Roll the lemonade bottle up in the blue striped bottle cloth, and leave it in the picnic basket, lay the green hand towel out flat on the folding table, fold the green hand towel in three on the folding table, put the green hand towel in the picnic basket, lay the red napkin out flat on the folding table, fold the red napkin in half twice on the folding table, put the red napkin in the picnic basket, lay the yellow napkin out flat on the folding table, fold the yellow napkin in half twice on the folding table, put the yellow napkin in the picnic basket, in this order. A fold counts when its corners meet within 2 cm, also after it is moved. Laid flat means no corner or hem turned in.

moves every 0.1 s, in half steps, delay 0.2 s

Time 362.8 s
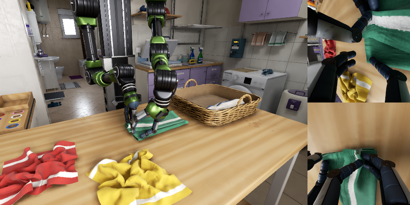C521 R479594412501600498450502587000t500502640i512516648m488516648e414555492 L486591391430570485566571523032t500534645i512485647m488486647e509521480

R500484502
R500486502
R500488502
hold
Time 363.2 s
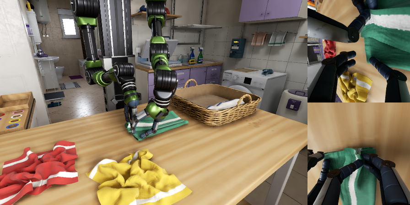C521 R479592412501600498450502587000t500502640i512516648m488516648e415555492 L486591391430570485566571523032t500534645i512485647m488486647e509521480

hold
hold
hold
R502500498
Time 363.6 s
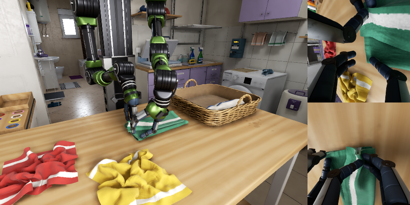C521 R479590412501600498450502587000t500502640i512516648m488516648e415555492 L486591391430570485566571523032t500534645i512485647m488486647e509521480

R505498495
R507498493
R509498492
R509498492
R509498492
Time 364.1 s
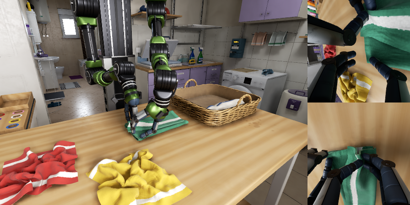C521 R480590411501600498450502587000t500502640i512516648m488516648e416555491 L486591391430570485566571523032t500534645i512485647m488486647e509521480

R509498492
R509498494
R508498497
hold
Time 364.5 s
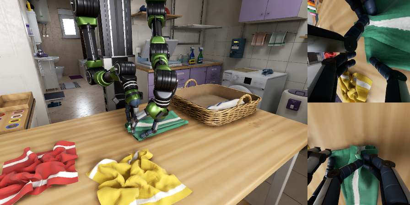C521 R482590409501600498450502587000t500502640i512516648m488516648e417555490 L486591391430570485566571523032t500534645i512485647m488486647e509521480

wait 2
L500496502
L504492501
L507488503500498500500
L513484504
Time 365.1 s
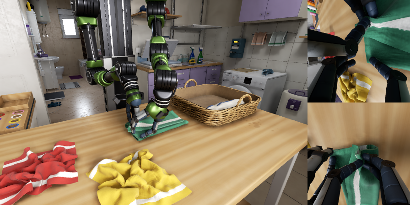C521 R482590409501600498450502587000t500502640i512516648m488516648e418555489 L486591391430570485566571523032t500534645i512485647m488486647e509521480

L518480509
L527478514
L538474522
L550474530
